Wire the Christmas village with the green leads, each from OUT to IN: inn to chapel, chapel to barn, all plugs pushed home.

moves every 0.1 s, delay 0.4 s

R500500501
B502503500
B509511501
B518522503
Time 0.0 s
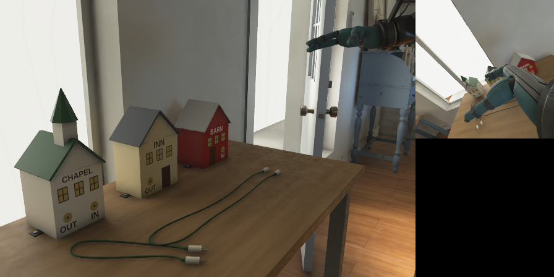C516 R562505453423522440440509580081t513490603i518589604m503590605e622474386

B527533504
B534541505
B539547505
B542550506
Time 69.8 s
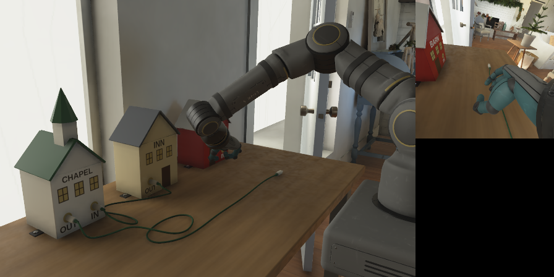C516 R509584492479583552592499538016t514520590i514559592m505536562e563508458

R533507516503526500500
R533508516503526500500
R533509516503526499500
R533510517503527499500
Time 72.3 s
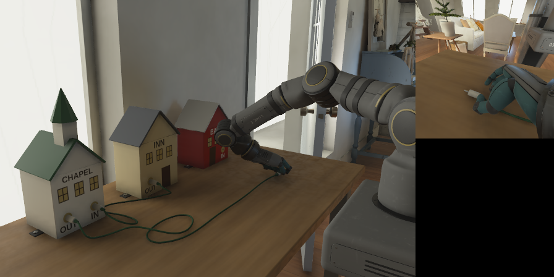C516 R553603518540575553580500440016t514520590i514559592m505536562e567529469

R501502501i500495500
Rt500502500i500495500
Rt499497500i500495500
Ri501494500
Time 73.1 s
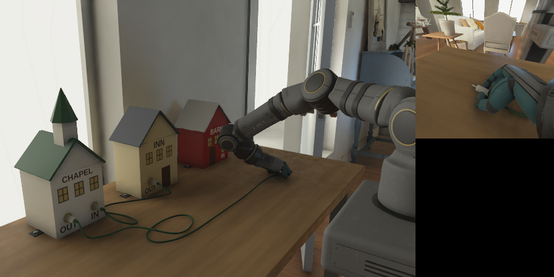C516 R555606521540575553580500439006t514524590i515549592m505536562e567533470

Rt503525486i505481483
Rt503523487m500500497
Ri505479483m500500497
Rt502518490i504482487
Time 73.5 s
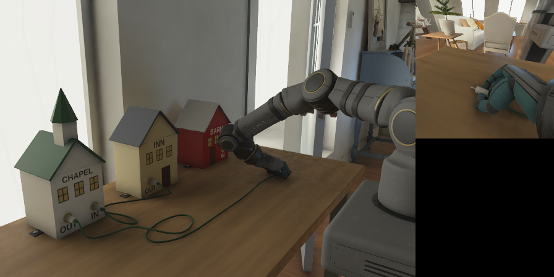C516 R555606521540575553580500439004t514524590i516545591m505536562e567533470

Rt502514493i504485490m500500497
Rt502510494i503487491
Rm500500497
hold
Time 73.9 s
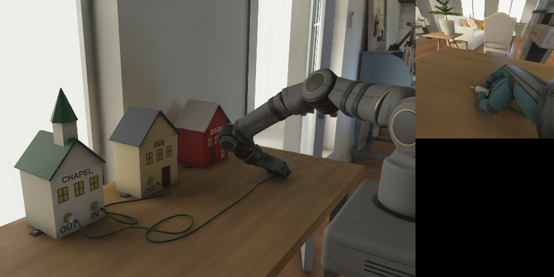C516 R555606521540575553580500439002t514526590i516546592m506537558e567533470

R500497500
R500493500t500510495m500501499
R500486501500497500500
R500480501499494500500
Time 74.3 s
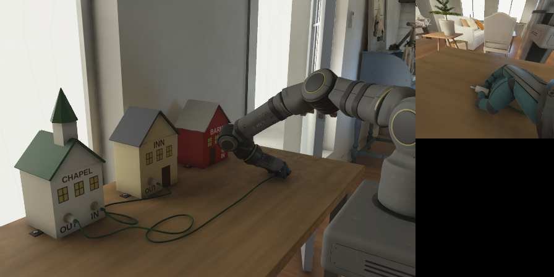C516 R555606521540575553580500439003t515526590i515546593m506537554e567533470

R500474502499488501500
R499471502499482501500
R498470502499477500500
R498470503499475500500
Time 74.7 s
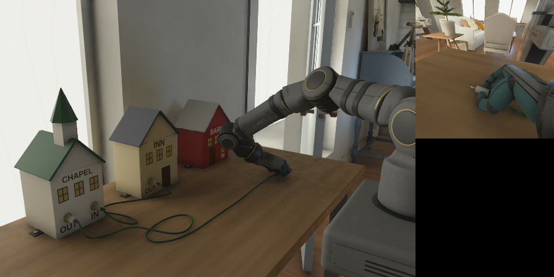C516 R555604521539575553580500440003t515526590i515546593m506537553e568532470

R496472505499475500500t501512494i503486490
R495474507499475500500t502514492i504484488
R491479511499475500500
R488485514499474500500
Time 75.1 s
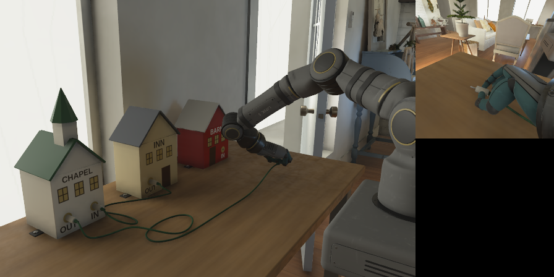C516 R554596522528576559590500456003t514526590i515546593m506537553e571522469

R486492516499474500500
R485498517500474500500
R485503518500474500500
R485506518499474500500e509497501
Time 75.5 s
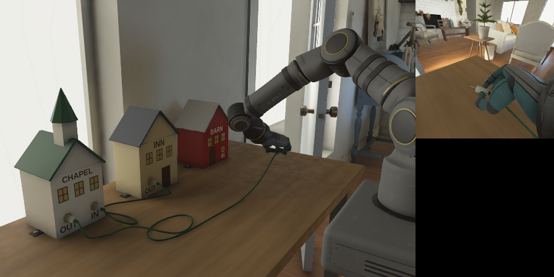C516 R552588524512577563598500481003t514526590i515546593m506537553e576511467

R485508518499474500500e510499502
R485510517499474500500t502515492i504483487
R486512517500474500500
R486513516499474500500t502518490i505481485
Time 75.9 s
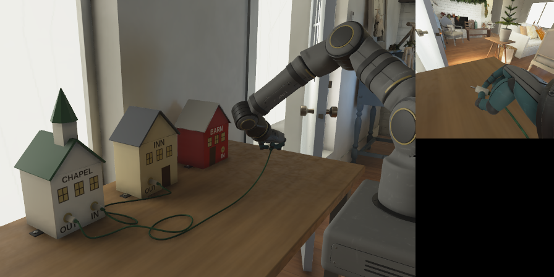C516 R547588529495577564600500509003t514526590i515546593m506537553e578507465

R485513516499474500500t502520488i505480483
R484512517499474500500t503522486i506478480
R482511517499474500500t503523485i506477479
R481510517500474499500
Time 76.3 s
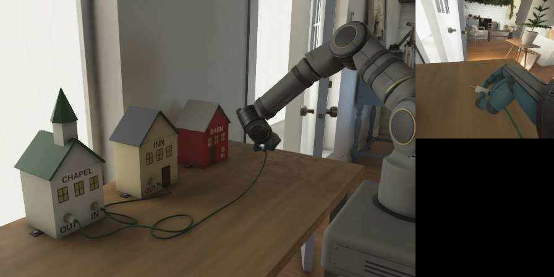C516 R542591535478578559593500536003t514526590i516546593m506537553e580507466

R479510518500474499500
R478509519500475499500
R476507520499481500500
R476506519500487500500
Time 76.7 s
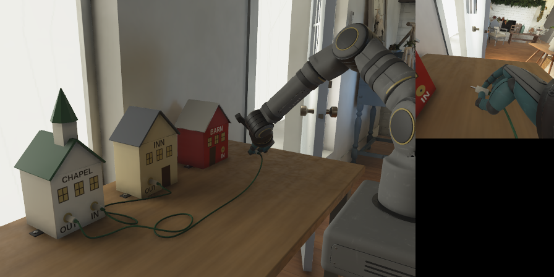C516 R536595540463578550580500560003t514527591i515546593m506537553e582508467

R479504515
R484503511t502519488i505479482m500501499
R490501507t502515491i504482486m500501498
R494501504t501511494i503486490
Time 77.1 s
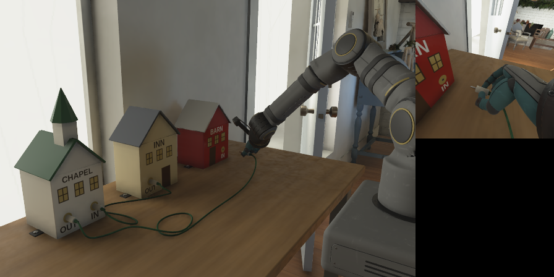C516 R529598545453579539564500577003t514527591i515546593m506537553e583511469

Rt501510494i503487490
Rm500500501
hold
hold
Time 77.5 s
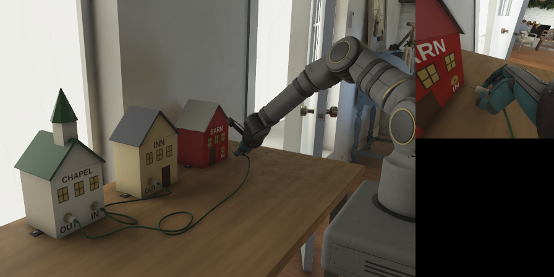C516 R524599549451579538560499580003t514527591i516546593m506538552e581515470

R496499503
R492498506
R488498509
R487498509
R487498509
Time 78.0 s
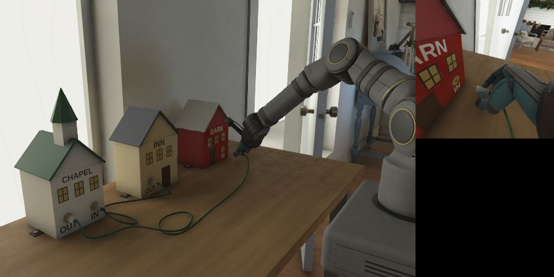C516 R523599549451579538560499580003t514526590i515546592m506538552e580515470

R488499508
R490499507
R492499506
R494499505
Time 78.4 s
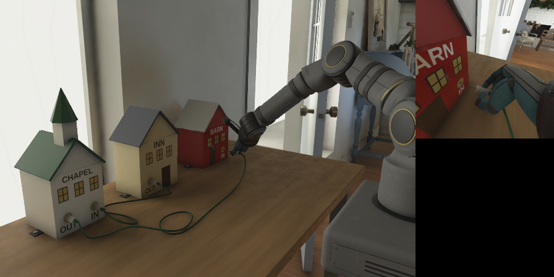C516 R521598551451579538560499580003t514526590i516546592m506538552e578518470

R495499504
R495500503
R496500503
hold
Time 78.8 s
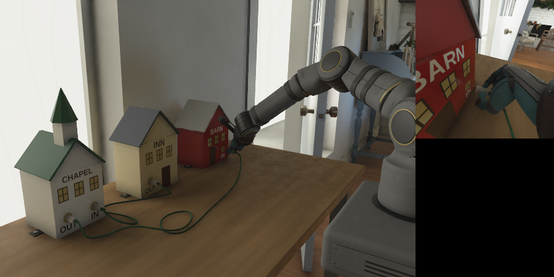C516 R517598553451579538561499580003t514526590i516546592m506538552e576520471

Rt501512494i503486490
Rt502514493i504484488
Rt503516491i504482486
Rt504519490i505480484
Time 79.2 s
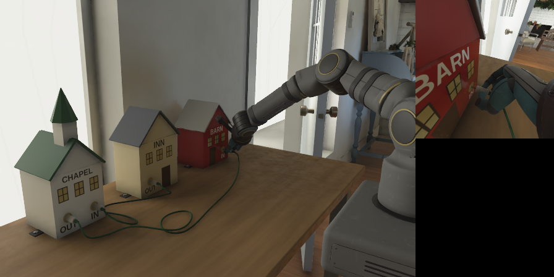C516 R516598554451579538561499580003t514526590i516546592m506538552e575522471

Rt504521487i506479481
Rt504523485i506477479
hold
R499499501
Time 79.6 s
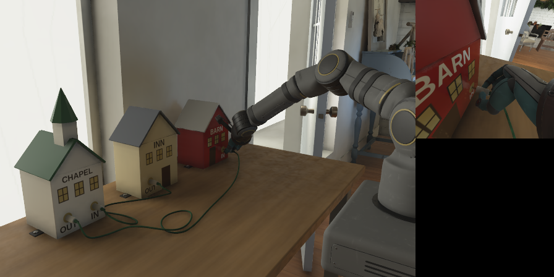C516 R516598555451579538560499580003t513526590i516546592m506538552e575522471

R497499502500502500500
R495499503500504500500
R492499504500507500500
R491499504500508500500
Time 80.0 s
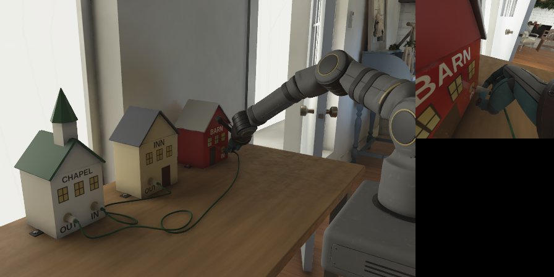C516 R516598555451579538560499580003t513527590i515546592m506538552e575522471

R491500504
R490499504500504501500
R490500505
R489499505
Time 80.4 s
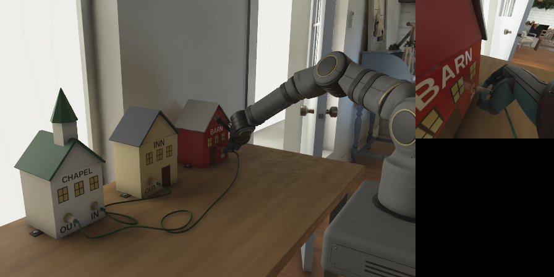C516 R515598555452579539563499578003t512527591i515546593m506538552e573524471

hold
R490500504
Ri506477480
hold
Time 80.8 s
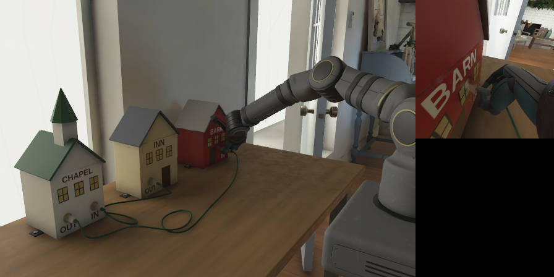C516 R514598556455579542567500574002t510528590i515546593m506538552e571526470

hold
R496500501
R499499500
R500499500
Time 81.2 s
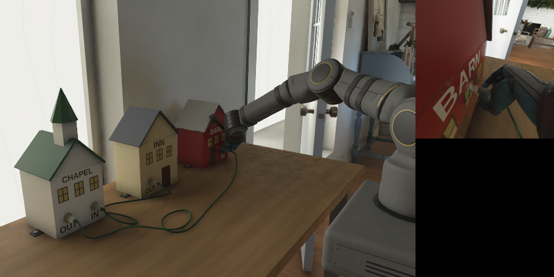C516 R513598556455579542568500574002t509528590i515546592m506538552e570528470

R501499500t506517490i504482486
R500499500t502506497i501493496
R498499501t499500500i500501500
Rt499499500
Rt500498499i500501500
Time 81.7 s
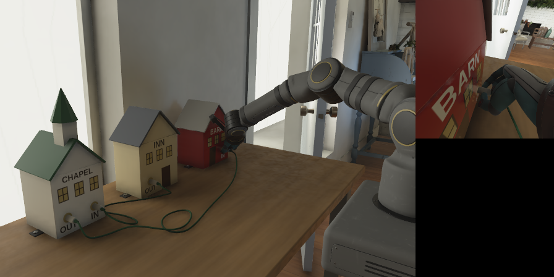C516 R513598556454579542568500574002t510528590i515546592m506538552e570527470

Rt501497499i500502500
Rt501494500i499507500m500499501
R502498499t502489501i498513498m500498505
R504496498t503498501i499505499m500498506
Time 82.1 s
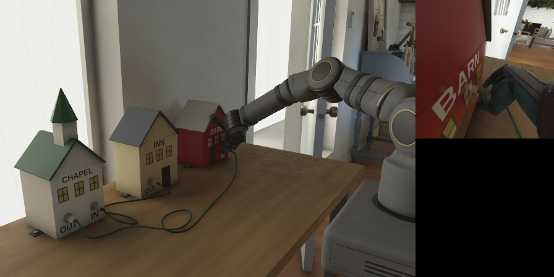C516 R513598556454578542567500574004t509527590i515548593m506538552e570527470

R508493495t503496500i499506499m500499506
R511490493t502493500i499508500m500500505
R516486488t501487504i499514502e517475500
R522480485t500485509i499516508m500500502e522468498
